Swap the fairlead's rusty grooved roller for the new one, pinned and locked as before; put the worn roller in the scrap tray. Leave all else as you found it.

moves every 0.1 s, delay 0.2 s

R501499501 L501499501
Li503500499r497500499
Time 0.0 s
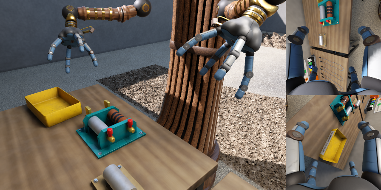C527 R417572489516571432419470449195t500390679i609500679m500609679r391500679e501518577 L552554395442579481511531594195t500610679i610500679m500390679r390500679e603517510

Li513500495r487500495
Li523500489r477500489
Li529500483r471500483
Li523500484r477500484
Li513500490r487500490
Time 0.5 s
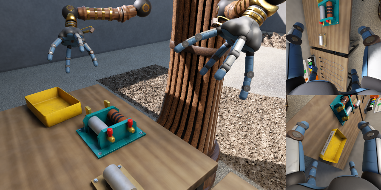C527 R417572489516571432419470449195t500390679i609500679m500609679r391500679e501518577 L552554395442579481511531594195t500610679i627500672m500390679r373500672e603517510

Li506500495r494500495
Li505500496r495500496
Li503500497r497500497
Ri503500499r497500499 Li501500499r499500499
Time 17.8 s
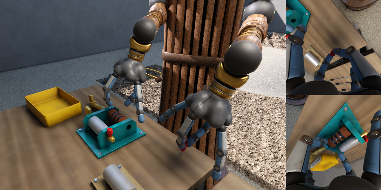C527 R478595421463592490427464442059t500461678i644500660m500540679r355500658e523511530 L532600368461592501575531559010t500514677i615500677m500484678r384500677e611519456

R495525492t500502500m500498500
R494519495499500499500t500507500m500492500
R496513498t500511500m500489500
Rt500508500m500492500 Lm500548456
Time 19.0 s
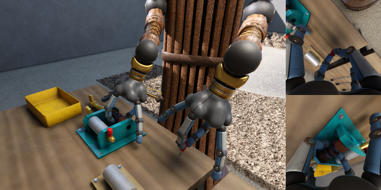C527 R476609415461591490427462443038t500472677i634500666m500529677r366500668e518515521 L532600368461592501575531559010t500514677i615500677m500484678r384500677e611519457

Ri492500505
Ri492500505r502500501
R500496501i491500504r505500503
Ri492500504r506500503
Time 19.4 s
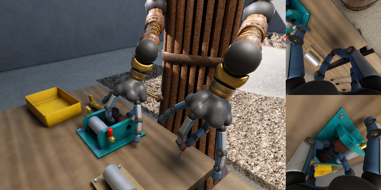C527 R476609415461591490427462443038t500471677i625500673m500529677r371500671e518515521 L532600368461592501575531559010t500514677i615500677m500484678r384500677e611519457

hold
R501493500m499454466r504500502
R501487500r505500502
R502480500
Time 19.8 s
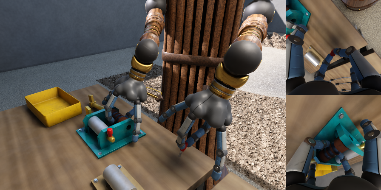C527 R476608415461591490427462443038t500471677i616500677m501529677r377500674e518515521 L532600368461592501575531559010t500514677i615500677m500484678r384500677e611519457

R502473501
R500462502500499500500r503500501
R496456503500497500500
R488465506501493500500
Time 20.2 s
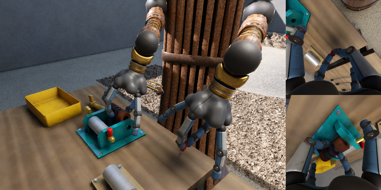C527 R477600414461592490427463442038t500471677i616500677m501529677r382500676e519514522 L532600368461592501575531559010t500514677i615500677m500484678r384500677e611519457

R479482511502487499500
R472493514503483499500
R470497514502482499500
R470497514502482499500
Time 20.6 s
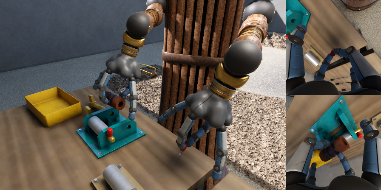C527 R470588418465592486436465431038t500471677i616500677m501529677r384500677e520513527 L532600368461592501575531559010t500514677i615500677m500484678r384500677e611519457

R471498515503481499500
R470497514502481499500
R470497514502482499500
R471497514502482500500
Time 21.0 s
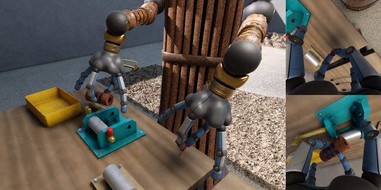C527 R457589423472594480458469415038t500471677i616500677m501529677r384500677e517511533 L532600368461592501575531559010t500514677i615500677m500484678r384500677e611519457

R471497514502482499500
R471497515503482499500
R471496514503482499500
R471497513502482499500
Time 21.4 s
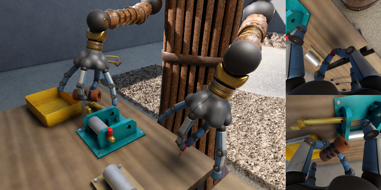C527 R443589429480595476483473405038t500471677i616500677m501529677r384500677e513511534 L532600368461592501575531559010t500514677i615500677m500484678r384500677e611519457

R471497514502482499500m498454466
R471497514503481499500
R471496514503482500500
R471497514503482500500
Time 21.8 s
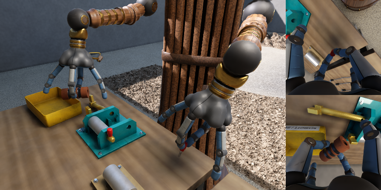C527 R430589435489596475509476403038t500471677i616500677m500529677r384500677e507513532 L531600368461592501575531559010t500514677i615500677m500484678r384500677e611519457

R471497514503482499500
R469497513502482499500 Lt500470478
R468498514502482499500
R467501516503485500500
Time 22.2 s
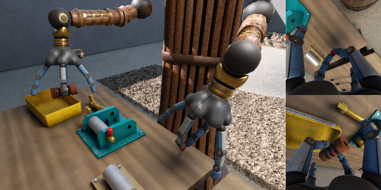C527 R417590441498597477536479409038t500471677i616500677m499529677r384500677e500515524 L531600368461592501575531559010t500514677i615500677m500484678r384500677e611519457

R466506516502489500500
R471508514501494501500
R481505510501498501500
R491501507m502454466
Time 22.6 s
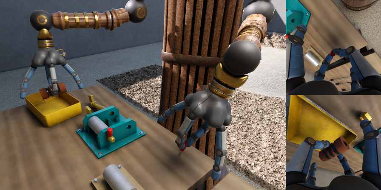C527 R402593448505598479553480418038t500471677i616500677m498529677r384500677e494518509 L531600368461592501575531559010t500514677i615500677m500485678r384500677e611519457

hold
R501496502
hold
hold
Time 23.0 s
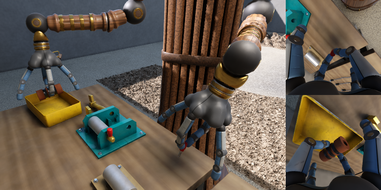C527 R399595450505598480554480418038t500471677i616500677m500529677r384500677e492518502 L531600368461592501575531559010t500514677i615500677m500485678r384500677e611519457

R501501501
R502507502500499501500
R503515502500498501500
R503521502
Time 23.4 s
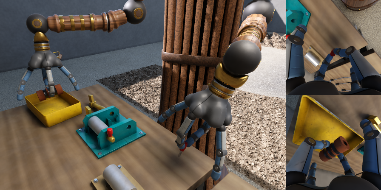C527 R398596450504598480554481418038t500471677i616500677m500529677r384500677e492518502 L531600368461592501575531559010t500514677i615500677m500485678r384500677e611519457

R502523501
R501522501
R501516500
R501510501
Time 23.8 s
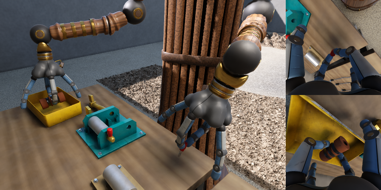C527 R399607450504598480556481419038t500471677i616500677m500529677r384500677e492518501 L531600368461592501575531559010t500514677i615500677m500485678r384500677e611519457

R501505501
R502504501
hold
hold
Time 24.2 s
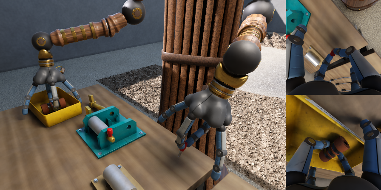C527 R399613450504598480556481419038t500471677i616500677m500529677r384500677e491518498 L531600368461592501575531559010t500514677i615500677m500485678r384500677e611519457

hold
R501500500t500525486m499463477
Rt500509496m500486494
R501499501t500499500m499500500
R501498501t500499500m500501500 Lm501548455
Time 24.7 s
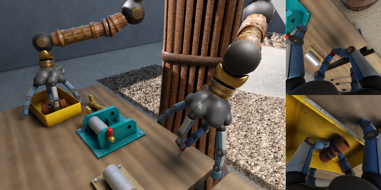C527 R399614450504598480556481419038t500471677i616500677m500529677r384500677e491518498 L532600368461592501575531559010t500514677i615500677m500485678r384500677e611519457

R502493503t500499500m500501500
R503486505t500499499m500502499
R505473510t500495499i506500497m500505499r495500497
R507463514t500493500i517500491m500506500r483500491
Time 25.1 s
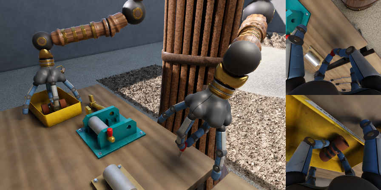C527 R399612451504598480556482419044t500468678i616500677m500532678r384500677e492518499 L531600368461592501575531559010t500514677i615500677m500485678r384500677e611519457

R512458510499502500500t500495501i520500488m500506501r479500488
R518459502499506500500i516500490r483500490
R525473484500511500500t500499501i515500489m500502501r487500490
R531489467501516500500i511500492r490500492
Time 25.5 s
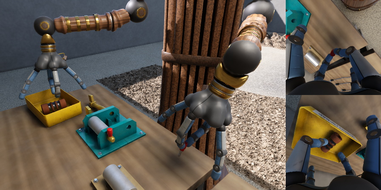C527 R403596455502598480554482418056t500462678i632500668m500537678r367500667e495518511 L532600368461592501575531559010t500514677i615500677m500485678r384500677e611519457

R534497458501518500500i507500494
R534499457500518501500i503500497
R534499459500518501500i502500498
R534498459500518500500i503500497r499500499
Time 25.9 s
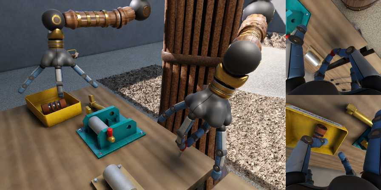C527 R415591440497598482532484407058t500461679i644500660m500539679r355500658e498517518 L532600368461592501575531559010t500514677i615500677m500485678r384500677e611519456

R534499459500518501500
R534499459500518501500i505500496
R533499459500518501500
R533499458500518501500i504500496
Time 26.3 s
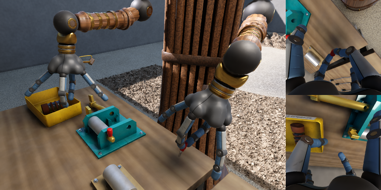C527 R429591422490598484505485401058t500461679i642500661m500539679r354500658e500517516 L532600368461592501575531559010t500514677i615500677m500485678r384500677e611519457

R533499458501518500500i501500499
R533498458501518500500
R533498459501518501500
R533498459500518501500
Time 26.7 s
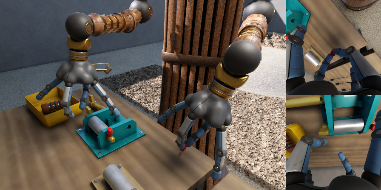C527 R443591403485598489478486404058t500461679i646500657m500539679r354500657e499518506 L532600368461592501575531559010t500514677i615500677m500485678r384500677e611519457

R533499459500518501500
R533499459500518501500
R533498459501518501500
R533498459501518501500
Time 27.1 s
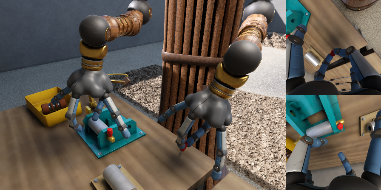C527 R457591384480598495452486413058t500461679i646500657m500539679r354500657e498519491 L532600368461592501575531559010t500514677i615500677m500485678r384500677e611519457

R532499459500517501500
R532500459500516500500
R530503461500513500500
R528507464500509500500e510484455
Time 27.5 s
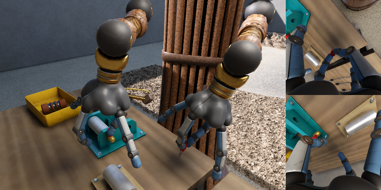C527 R470591366478597502431486429058t500461679i646500657m500539679r354500657e498516470 L532600368461592501575531559010t500514677i615500677m500485678r384500677e611519457

R525511468500505500500
R523512471
R516509479
R509506488
